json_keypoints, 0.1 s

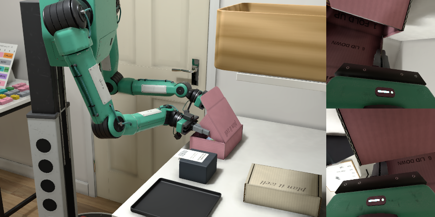R 554 9 103, 89 -43 -15, 44 90 6, 2. L 616 204 131, 89 -28 -36, 28 96 -6, 2. Base. Camera 546 -1505 749, -11 93 -34, 99 12 1
{"right": {"points": [446.9, 59.9, 121.5, 549.1, -1.1, 102.8, 558.8, 18.9, 104.1]}, "left": {"points": [509.3, 237.3, 174.2, 619.3, 214.4, 130.6, 613.1, 192.9, 132.0]}, "base": [0.0, 0.0, 0.000]}

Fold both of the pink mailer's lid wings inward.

{"right": {"points": [445.8, 60.4, 118.2, 549.2, 0.9, 102.3, 557.9, 18.9, 103.5]}, "left": {"points": [507.0, 237.5, 171.1, 617.4, 213.8, 129.2, 611.8, 194.5, 130.3]}, "base": [-0.1, 0.0, 0.000]}
